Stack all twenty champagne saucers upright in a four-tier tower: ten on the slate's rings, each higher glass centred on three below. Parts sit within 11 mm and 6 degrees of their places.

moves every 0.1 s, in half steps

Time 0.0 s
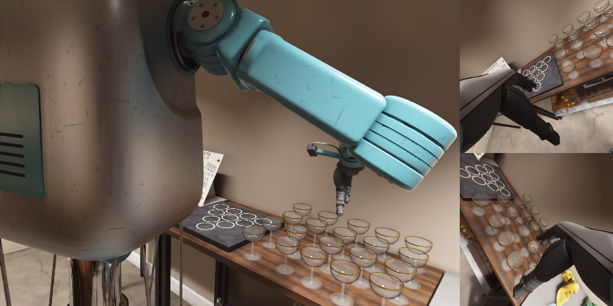C509 R572560446500600500537500593096t515488623i521606624m504606625e552510352 L470555482500600500463500407096t515512623i521394624m504394625e401497500

Lm500501500
R505494497t500503501i500498501m500499500 L493500504t500496501i500505501m500505500
R511486491t500510503i500493502m500496501 L482500508
R523474485500504500500t500503501i500498501m500499500 L466500512t500496501i500505501m500505500
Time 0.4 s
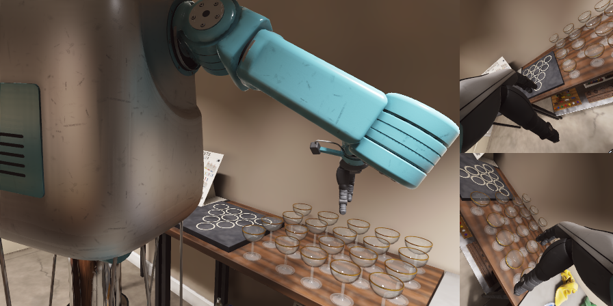C509 R574558445500600500537500593094t515493625i521601626m504604626e553509351 L467555483500600500463500407095t515508624i521399625m504398625e399497500

R535460476500512500500t500499500m500498500 L451500519t500497501m500501500
R544450468500522500500 L435500527t500491502i500505501m500502500
R549444465500528500500 L422500532t500497500i500501500m500502500e415480511
R554440465500532500500 L424500531t500495501i500503501e413478508
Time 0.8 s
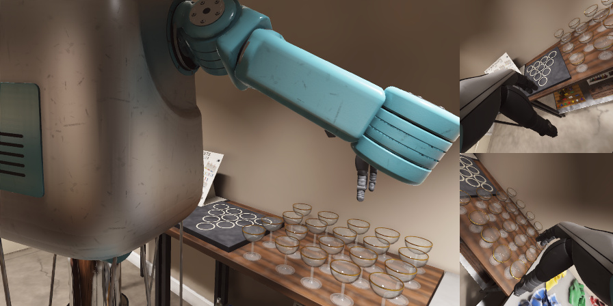C509 R584547438500600501552500585096t515491624i521603625m504603626e552507348 L453555488500600500463500407086t516502625i521403626m504401625e384495503

R553440463498534501500 L433500528t500488501i500508501m500505500e420484501
R551444464497532499500 L448500522t499500500i500501500m500501500e436490497
R547448469499524498500 L460500515t500496500i500502500m500503500e454488496
R539458476499516498500 L477500508t500509498i500494498m500498500
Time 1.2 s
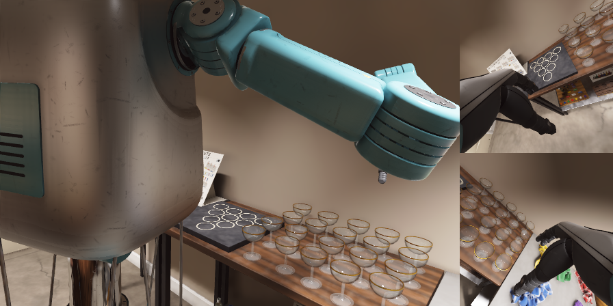C509 R593536432500600500568500574096t515491624i521603625m504603626e552505347 L443555492500600500463500407079t515498626i521406627m504403625e370492502

R527472483 L491500505i500496499
R516484491500502500500 Li500496499
hold
hold
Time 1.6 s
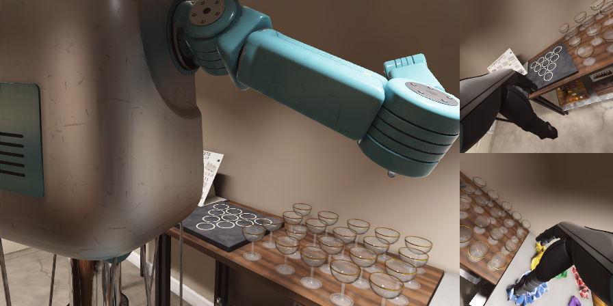C509 R597532429500600500570500571096t515491624i521603625m504603626e553504348 L442555493500600500463500407088t515505624i521402625m504402625e368491502

hold
B503501503
B511504509
B522508518
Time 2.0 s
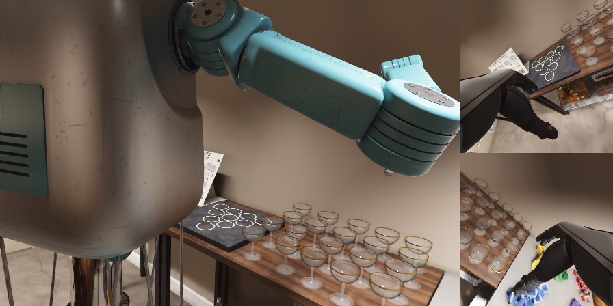C509 R597532435500600501569500573096t515491624i521603625m504603626e554504351 L440554495500600500464500407088t515505624i521402625m504402625e367491503

B533512527
B542515534
B549518540
B555521545
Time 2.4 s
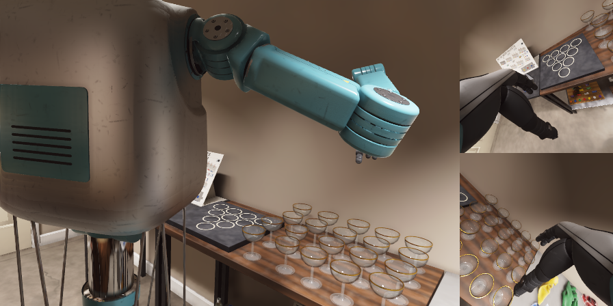C509 R592532474500600500560500580096t515491624i521603625m504603626e558504381 L430555516500600500475500403088t515505624i521402625m504402625e358491515

B559522549
B560523551
B559523550
B557522548
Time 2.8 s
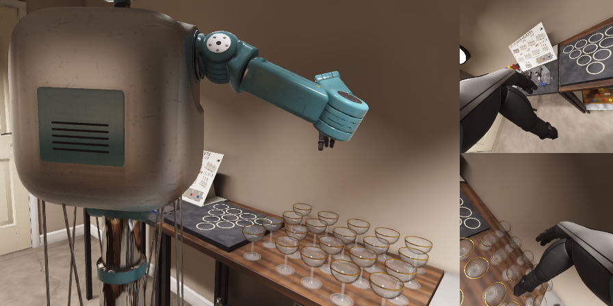C509 R581533520500600500549500587096t515491624i521603625m504603626e560504429 L415555540500600500488500401088t515505624i521402625m504402625e341491529

B553520544
B547518539
B539515532
B530511525
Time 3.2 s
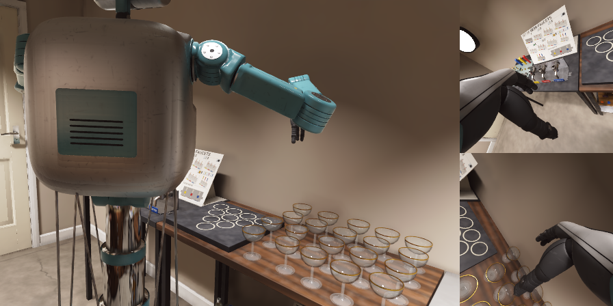C509 R564533562500600500537500593096t515491624i521603625m504603626e555504466 L396555561500600500501500400088t515505624i521402625m504402625e326491540

B519507516
B509503508
hold
hold
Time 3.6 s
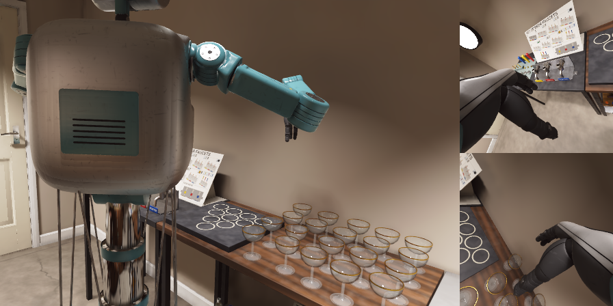C509 R560532568500600500535500594096t515491624i521603625m504603626e553504475 L393555563500600500504500400088t515505624i521402625m504402625e322491542

hold
hold
hold
hold
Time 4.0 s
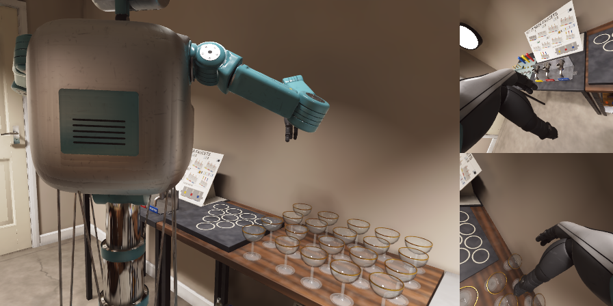C509 R561532568500600500535500594096t515491624i521603625m504603626e554504475 L393555563500600500504500400088t515505624i521402625m504402625e322491542

hold
hold
R500504500 L500504500e498514497
R500512500e496524505 L500512500e494538490
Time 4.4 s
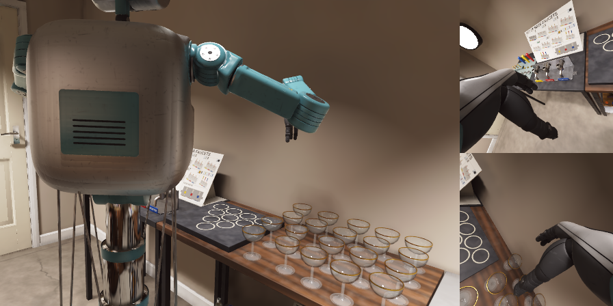C509 R561533568500600500535500594096t515491624i521603625m504603626e554505475 L393555563500600500504500400088t515505624i521402625m504402625e322492541

R500522500e492540507 L500522500e493558483
R500530500e492548507 L500532500e493568483
R500540500e492554507 L500540500e496574484
R500550500e491560505 L500550500e496580484
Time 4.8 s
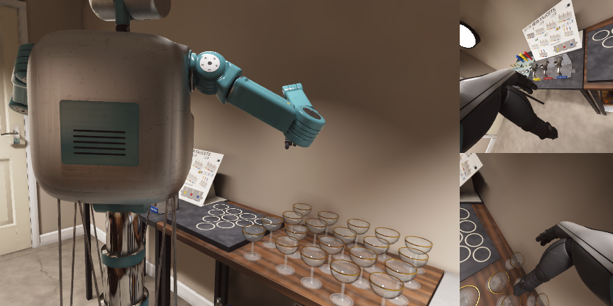C509 R561539568500600500535500594096t515491624i521603625m504603626e552515476 L393562563500600500504500400088t515505624i521402625m504402625e321506538

R501552502e491560505 L500554500e497580483
R500548500e493556504 L500548500e498572488
R500544500e494552506 L500544500e499566489
R500540500e496550505 L500540500e499560494
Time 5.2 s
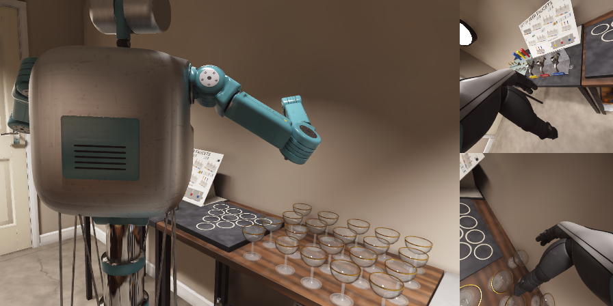C509 R561551568500600500535500594096t515491624i521603625m504603626e550527477 L393573563500600500504500400088t515505624i521402625m504402625e320522535

R500544500e496550505 L500544500e501562493
R500542500e496550505 L500542500e501562493
R500542500e496550505 L500544500e501562493
R498540501e497548506 L500540500e500558496
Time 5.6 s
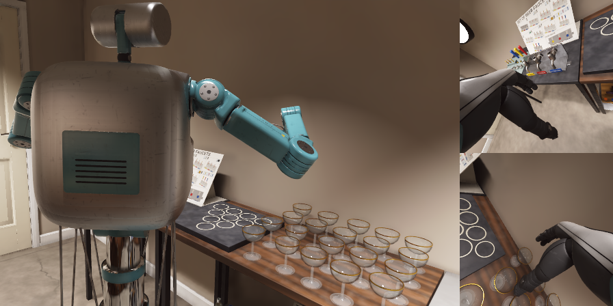C509 R561560568500600500535500594096t515491624i521603625m504603626e549538478 L393583563500600500504500400088t515505624i521402625m504402625e320535534

R498544501e496548505 L500542500e502560495
R500542500e496548505 L500542500e502560495
R500542500e496550505 L500544500e502560495
R500542500e496550505 L500544500e502560495
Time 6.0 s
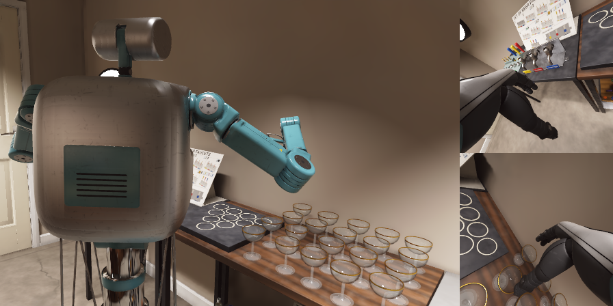C509 R561569568500600500535500594096t515491624i521603625m504603626e548548479 L393592563500600500504500400088t515505624i521402625m504402625e321548533

R500544500e496550505 L500544500e503562494
R500544500e496550505 L500542500e503562494
R500542500e497548506 L500540500e504560495
R500542500e495548507 L500542500e504562495
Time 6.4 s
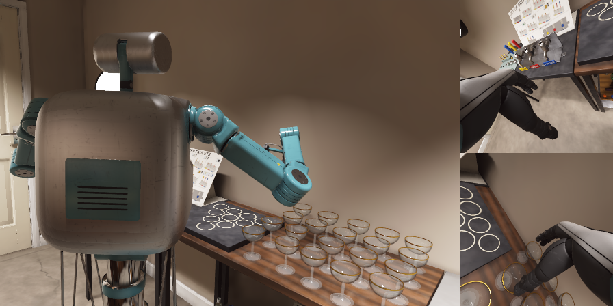C509 R561578568500600500535500594096t515491624i521603625m504603626e547559480 L393601563500600500504500400088t515505624i521402625m504402625e321561531

R500542500e495550507 L500544500e504564495
R500544500e494552506 L500546500e505568493
R500544500e494552506 L500544500e506568490
R500542500e493550508 L502540499e508568489
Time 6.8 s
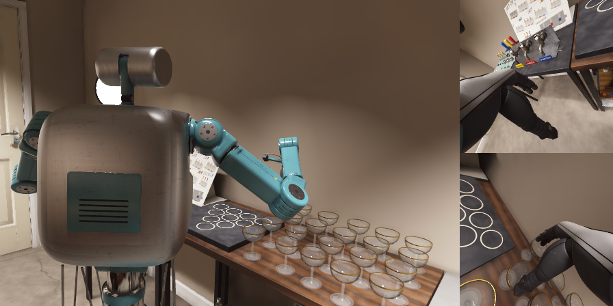C509 R561588568500600500535500594096t515491624i521603625m504603626e546570481 L393610563500600500503500400088t515505624i521402625m504402625e322575530

R502534499e496548509 L500534500e510566490
R500526500e499542510 L500526500e511560491
R500514500e498528508 L500516500e512546489
Re497512504 Le508526486
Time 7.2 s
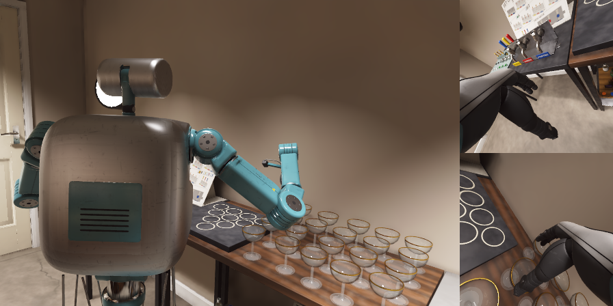C509 R561592568500600500535500594096t515491624i521603625m504603626e545579482 L393615563500600500504500400088t515505624i521402625m504402625e324588528

hold
hold
hold
hold
hold
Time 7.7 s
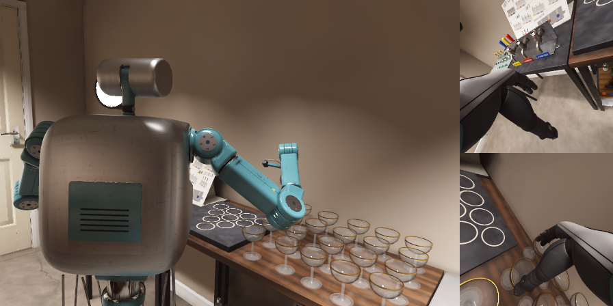C509 R561592568500600500535500594096t515491624i521603625m504603626e545579482 L393615563500600500504500400088t515505624i521402625m504402625e325589527

R496500505500498500500
R488494516503496501500 L500500500
R477486529504492500500
R466478542504486500500
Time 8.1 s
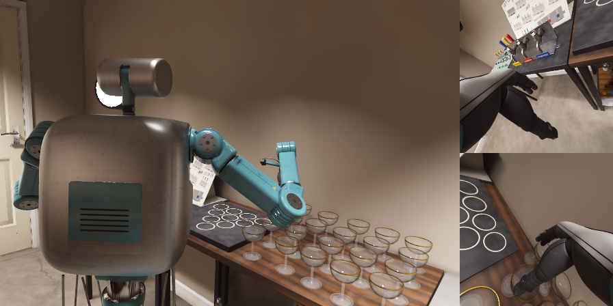C509 R557590572500600502531498595096t515491624i521603625m504603626e546578485 L393615563500600500504500400088t515505624i521402625m504402625e325589527

R457470554505482502500e517484543
R447462562507480501500e518480552
R441456563508478498500e520472553
R436448561507476496500e524460555
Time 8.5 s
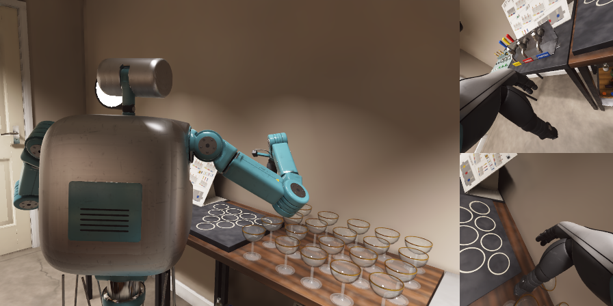C509 R546582585500600507516494599096t515491624i521603625m504603626e550573495 L393615563500600500504500400088t515505624i521402625m504402625e325588527

R435444555505476497500e525450557
R438442549504478495500e523440553
R446442539502482492500
R457442529501486490500
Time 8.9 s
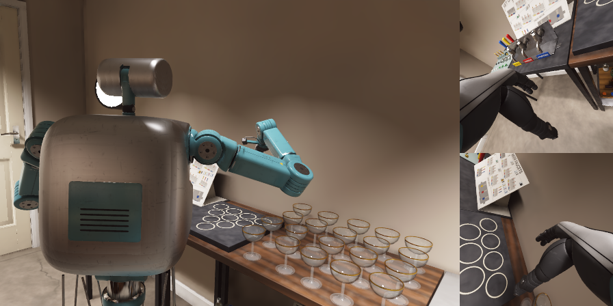C509 R533569595505600508501492600096t515491624i521603625m504603626e555559506 L393615563500600500504500400088t515505624i521402625m504402625e325589527

R470446517501490490500
R487450505499494489500e516418507
R503456494497502490500e514412492
R519458485495510491500e513412481
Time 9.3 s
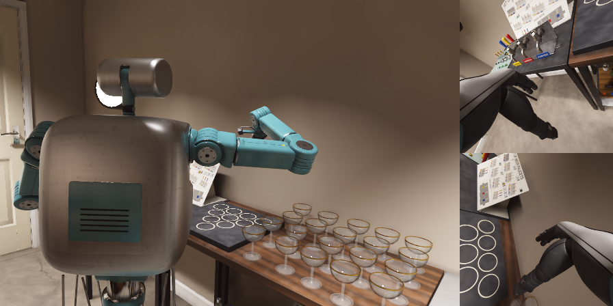C509 R532559595513599507499494600096t515491624i521603625m504603626e559541508 L393615563500600500504500400088t515505624i521402625m504402625e325589527

R535462476494514494500
R549466468496520497500e505430451
R555474460497524502500e500436443
R560478452497526504500e497450437
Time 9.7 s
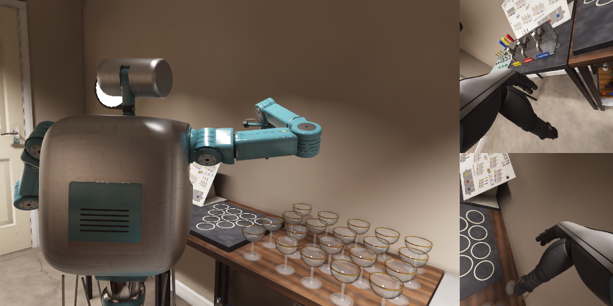C509 R543552587514599501514497599096t515491624i521603625m504603626e560526499 L393615563500600500504500400088t515505624i521402625m504402625e325589527

R560484448498528505500e495466434
R558488444500528509500e492474436
R553494447501526511500e492488440
R546498451501524511500e491494448
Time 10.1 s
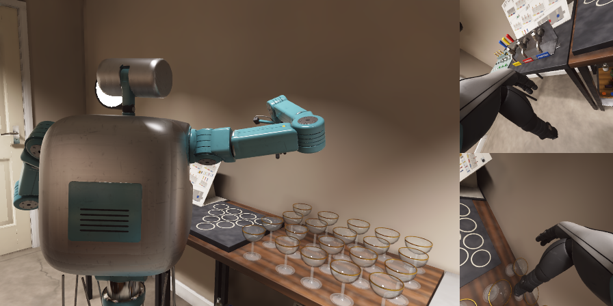C509 R554550576508600500533498594096t515491624i521603625m504603626e558520485 L393615563500600500504500400088t515505624i521402625m504402625e325589527

R539502455501522511500e491496455
R531504462500518509500e491498464
R523504471500514509500e493502472
R514502481501510506500e495502482
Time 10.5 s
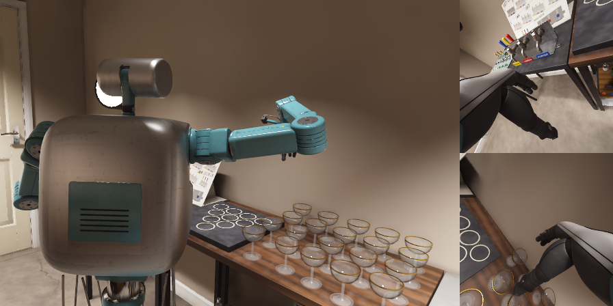C509 R560551569500600500545500589096t515491624i521603625m504603626e556520477 L393615563500600500504500400088t515505624i521402625m504402625e325589527

R507500492
hold
hold
R502514499
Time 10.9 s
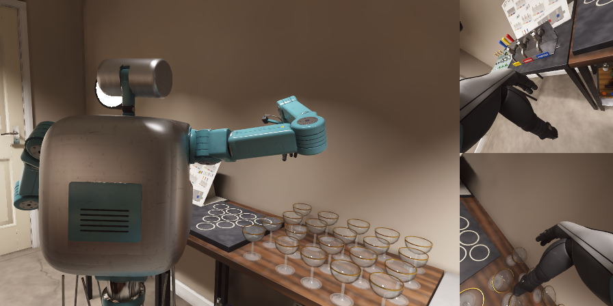C509 R561551568500600500546500589096t515491624i521603625m504603626e556520475 L393615563500600500504500400088t515505624i521402625m504402625e325589527

R505530497
R507548496
R510566497
R513584495
